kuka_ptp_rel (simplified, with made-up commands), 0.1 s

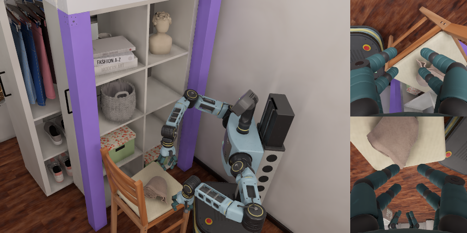R joints 106 12 -103 88 -67 69 46, 441 67 672, -5 24 -97, -91 -42 -6, 26, tips 19 -21 131, 19 21 131, -19 21 131, -19 -21 131. L joints 48 98 -50 135 -86 73 40, 357 308 637, 15 -15 -98, 99 2 15, 35, tips 19 26 131, 19 -25 131, -19 -25 131, -19 25 131. Torso joints 366. Camera 480 1270 1955, -3 -79 -61, -100 -2 9

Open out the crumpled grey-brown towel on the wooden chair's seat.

R: PTP_REL {A1 0.28, A2 0.11, A3 0.00, A4 -0.02, A5 0.30, A6 0.13, A7 -0.16}
L: PTP_REL {A1 -0.57, A2 0.12, A3 0.86, A4 0.01, A5 0.32, A6 0.11, A7 -0.03}
L: GRIP(35.2)
SET_torso({t1 -8.1})
